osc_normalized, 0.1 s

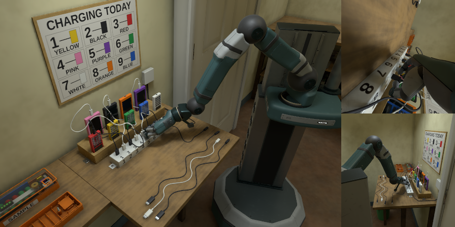R 285 -613 48, -28 -83 -48, 95 -30 -3, 13, tips 18 27 106, 18 67 107, 7 43 74. Base. Camera 1095 -323 749, -79 -18 -59, -23 97 0

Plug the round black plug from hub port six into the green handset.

[0.024, 0.082, 0.039, 0.011, 0.016, 0.029, 0.81, 0.000, -0.011, 0.011, 0.001, 0.005, 0.006, 0.000, 0.000, 0.000, 0.000, 0.000, 0.000]
